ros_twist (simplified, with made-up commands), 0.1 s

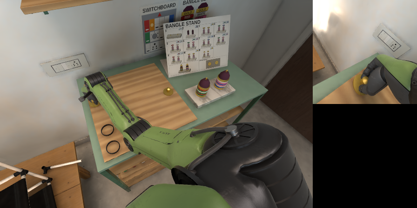R 681 -56 27, 0 0 -100, 97 25 0, 15, tips 15 31 125, 21 61 126, 4 60 126, -12 59 122. Base. Head -37 53. Camera 109 -44 623, 48 -36 -80, -60 -80 0

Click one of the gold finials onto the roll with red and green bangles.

twist: {linear: {x: -0.001, y: 0.000, z: 0.023}, angular: {x: 0.00, y: 0.00, z: 0.00}}
gripper: {position: 0.000}
thumb: {thumb_x: 0.000, thumb_y: 0.066, thumb_z: -0.022}
index: {index_x: -0.009, index_y: -0.027, index_z: -0.011}
middle: {middle_x: 0.000, middle_y: -0.017, middle_z: -0.012}
ring: {ring_x: 0.000, ring_y: 0.000, ring_z: 0.000}
cmd_vel: {linear: {x: 0.000, y: 0.000}, angular: {z: 0.00}}
head: {pan: 0.00, tilt: 0.00}
